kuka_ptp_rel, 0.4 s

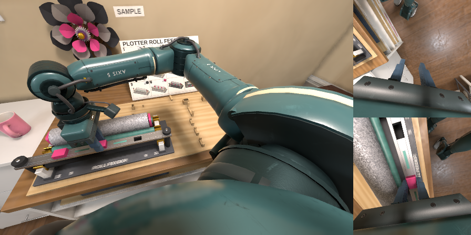R joints 93 25 -87 106 -87 93 22, 405 -45 965, 1 1 -100, -87 50 0, 23. L joints 107 79 -84 124 -74 106 -112, 332 329 1046, 0 0 -100, -34 94 0, 37. Torso joints 364. Base. Head -45 45. Camera 87 -57 1294, 50 -50 -71, -71 -71 0

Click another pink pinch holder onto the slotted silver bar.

R: PTP_REL {A1 0.03, A2 -0.26, A3 -0.08, A4 -0.42, A5 0.21, A6 0.24, A7 -0.11}
R: GRIP(38.4)
L: PTP_REL {A1 -0.05, A2 -0.02, A3 -0.03, A4 -0.08, A5 -0.05, A6 -0.03, A7 -0.07}
